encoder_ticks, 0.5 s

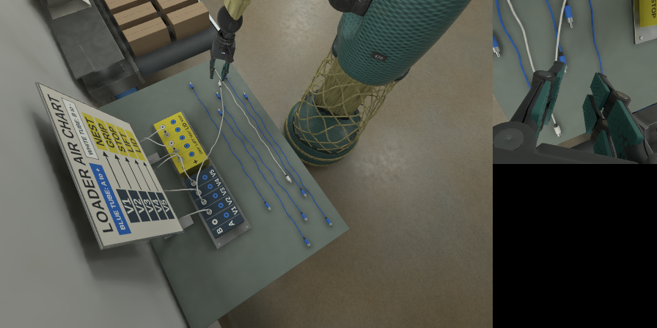R joints 160 18 -34 129 6 -8 108, 520 -560 960, 26 -13 -96, 44 -87 24, 34. Torso joints 609. Base. Camera 1116 -164 1809, -32 -12 -94, -45 89 4
3863,2251,1658,3515,2119,1958,3274,34,609,0,0,2048

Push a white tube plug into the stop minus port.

3773,2289,1663,3453,2040,1812,3260,34,610,0,0,2048
